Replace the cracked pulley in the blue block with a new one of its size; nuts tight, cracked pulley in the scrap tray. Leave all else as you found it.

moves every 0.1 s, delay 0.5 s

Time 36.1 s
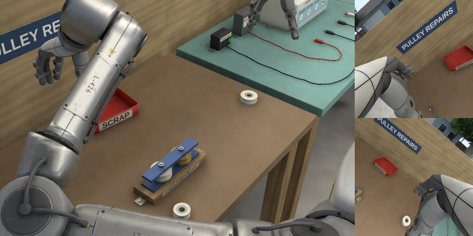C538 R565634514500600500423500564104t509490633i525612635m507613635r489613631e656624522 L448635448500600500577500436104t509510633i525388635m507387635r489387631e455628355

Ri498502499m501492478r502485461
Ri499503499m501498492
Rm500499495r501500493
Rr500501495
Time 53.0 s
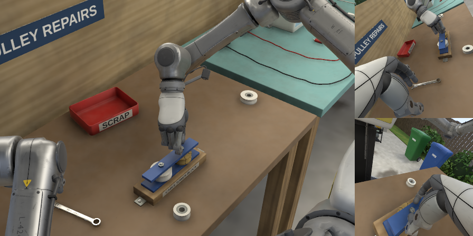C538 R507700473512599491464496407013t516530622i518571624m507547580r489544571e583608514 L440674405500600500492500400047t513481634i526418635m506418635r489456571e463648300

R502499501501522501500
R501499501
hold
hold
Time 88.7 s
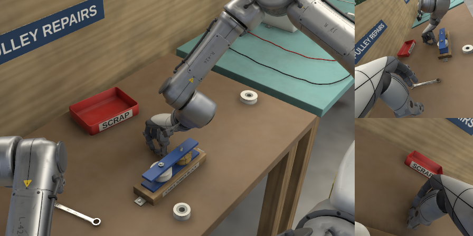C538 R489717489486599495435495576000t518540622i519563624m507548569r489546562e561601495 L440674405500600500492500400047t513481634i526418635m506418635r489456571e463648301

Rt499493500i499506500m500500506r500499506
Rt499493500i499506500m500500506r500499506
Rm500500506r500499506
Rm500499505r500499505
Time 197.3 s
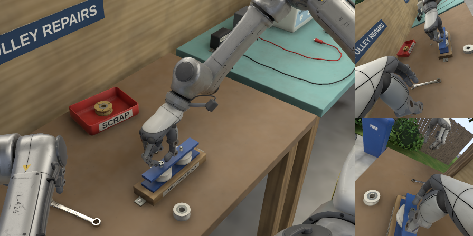C538 R494699458506599487431495428011t517532622i518570624m507548572r489544565e576604508 L440674406500600500492500400043t514479634i526420635m507419635r489457571e466625298

R501498497500444499500
R501499498501444499500
R501499498501443499500
R502498498501443499500e472501452
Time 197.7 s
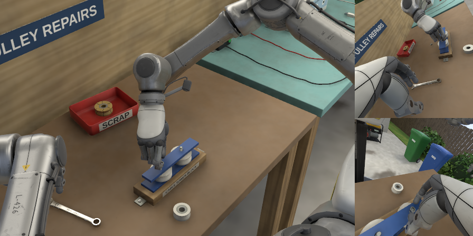C538 R494699459513599495506495400012t516531622i518571624m507547579r489543570e559614498 L440674406500600500492500400043t514479634i526420635m507419635r489457571e466624298

R503498498502443500500
R503498498502443500500
R503498499501443500500
R502498500501444500500e497472474
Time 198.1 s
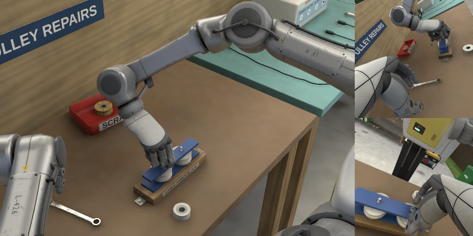C538 R494699458512599506577494436012t516531622i518571624m507547580r489543571e544619480 L440674406500600500492500400043t514479634i526420635m507419635r489457571e466624298

R502499500501444500500
R503499500501443500500e507470490
R503499500501443500500
R503499501501443500500
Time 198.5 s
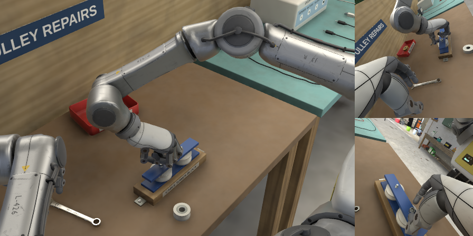C538 R494699458503599513599495513012t516531622i518571624m507547580r489543571e539611467 L440674406500600500492500400043t514479634i526420635m507419635r489457571e466624299

R503500500501444500500
R502501500501444500500
R502500500500448500500
R502499500500467500500
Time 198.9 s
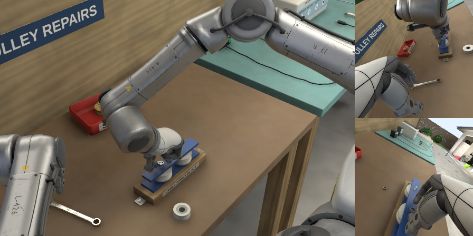C538 R494699458492599512558495582012t516531622i518571624m507547580r489543571e542597462 L440674406500600500492500400043t514479634i526420635m507419635r489457571e465624299

R502499500500487501500
hold
hold
R502499500500501500500t500501500i500498500
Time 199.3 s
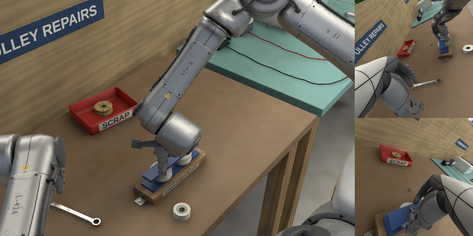C538 R494700458486599503481495598012t516531622i518571624m507547580r489543571e550587467 L440674406500600500492500400043t514479634i526420635m507419635r489457571e465625299

Rt501505500i501495500
hold
R501499501t501505500i501495500
Rt500504500i500495500
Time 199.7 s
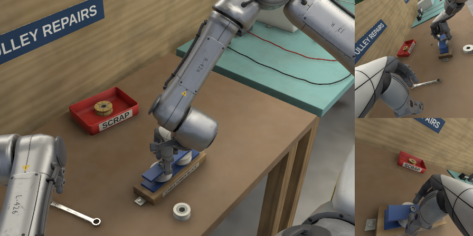C538 R494700458485599501470494595012t516531622i518571624m507547580r489543571e551585468 L440674406500600500492500400043t514479634i526420635m507419635r489457571e465625299

Rt501504500i500495500
Rt500504500i500496500
Rt500502499i501497498
R502500499500504500500t500504498i501496497m500500497r500501498
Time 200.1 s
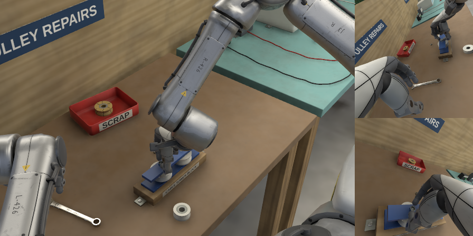C538 R494700458486599501470494595005t517535622i519566624m507547580r489543571e551585468 L440674406500600500492500400043t514479634i526420635m507419635r489457571e465624299

R501500499500522500500r500500497e488510489
R500500499500543500500t500505499i500494498m500500496r500500497
R500500499500553500500i501494498m500500497r500500497
R500500499500556500500t500507498i501493497m500500497r500500497
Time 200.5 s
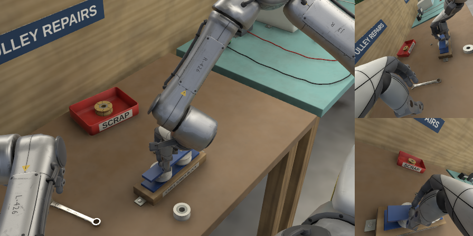C538 R494700458486599501470494595000t518539622i519562624m507547580r489543571e551585468 L440674406500600500492500400043t514479634i526420635m507419635r489457571e465624299

R499501500500556500500t500507498m500500497r500501497e482544504
R500501500500556501500t500507498m500500497r500501497
R500501501500556501500t500506498m500500497r500501497
R500501501500555500500m500500497r500501497
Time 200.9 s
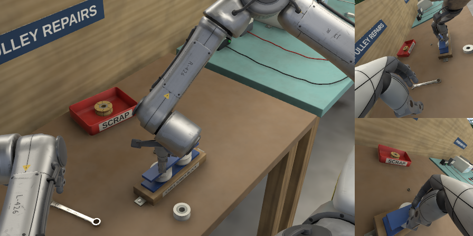C538 R494700458488599508521494598000t518539622i519562624m507547575r489543567e545592463 L440674406500600500492500400043t514479634i526420635m507419635r489457571e465624299

R500501502499555500500
R500501502500556501500m500501498r500501498
R501501502500556501500
R501501503500556501500e511522530
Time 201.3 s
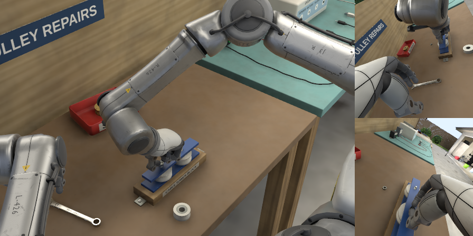C538 R494699458498599515586494551000t518539622i519562624m507547571r489545563e539608465 L440674406500600500492500400043t514479634i526420635m507419635r489457571e465624299

R501501503500556500500
R502501503500556500500
R502501503499556501500e532499545
R503501503499556501500
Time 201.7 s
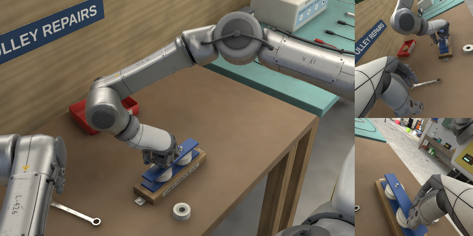C538 R494700458509599512596495473000t518539622i519562624m507548569r489546560e540621474 L440674406500600500492500400043t514479634i526420635m507419635r489457571e466624299

R503501503500556501500
R503501503499556500500t500507497i501493497m500501499r500501500
R504501502499556501500
R504501502499557501500
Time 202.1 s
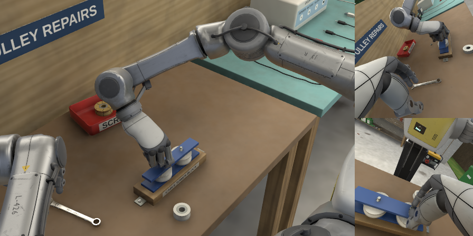C538 R494700458515599502547495412000t518539622i519562623m507548569r489546560e550623490 L440674406500600500492500400043t514479634i526420635m507419635r489457571e466624298

R504501501499557501500
R504500501499556500500
R504500499499556500500
R504500498500556501500
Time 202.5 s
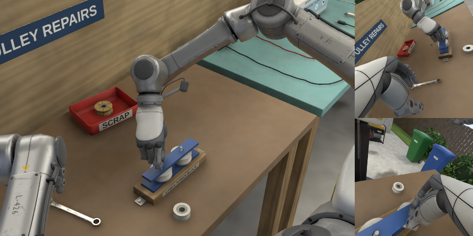C538 R494700458511599491468495405000t518539622i519562623m507549568r489547560e569616507 L440674406500600500492500400043t514479634i526420635m507419635r489457571e466625298

R503500498500556501500e481459467
R503500498500552500500t501506498i501495498e477476471
R504501500502536500500t500503499i500499499e483491482
Rt500501500i500501500e494503498
